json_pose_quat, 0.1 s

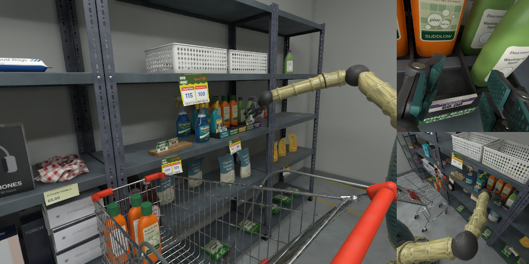R 954 -566 486, 70 -46 -56, -55 -84 0, 53. Base. Camera 267 930 709, 60 -77 -21, -79 -61 -4
{"arm": {"position": [0.954, -0.566, 0.486], "rotation": [0.136, 0.846, -0.250, 0.451], "gripper": 0.053}, "base": [0.000, 0.000, 0.000]}

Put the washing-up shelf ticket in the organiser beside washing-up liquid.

{"arm": {"position": [0.956, -0.564, 0.487], "rotation": [0.185, 0.818, -0.354, 0.414], "gripper": 0.047}}
